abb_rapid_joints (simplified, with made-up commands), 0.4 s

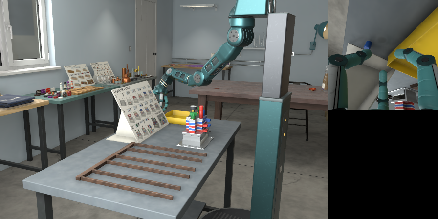R joints 19 40 58 32 -72 156, 611 -83 876, -10 31 -95, -99 -17 5, 54, tips 0 -35 152, 31 18 153, -31 18 153. Torso joints 700. Base. Camera -424 1592 1316, 50 -84 -22, -86 -51 1
MoveAbsJ [18.9,40.2,57.8,32.1,-72.0,155.8], v10, fine, tool0;
g_MoveTo 54.1;
Set_thumb [0.0,-35.5,152.4];
Set_index [30.5,17.6,152.6];
Set_middle [-30.6,17.7,152.9];
Set_torso [699.7];
Set_base [0.0,0.0,0.0];

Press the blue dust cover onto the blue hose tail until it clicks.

MoveAbsJ [12.1,40.7,54.6,23.5,-61.2,158.0], v150, fine, tool0;
g_MoveTo 53.9;
Set_thumb [0.0,-35.0,152.4];
Set_index [30.2,17.1,152.5];
Set_middle [-29.9,17.4,152.8];
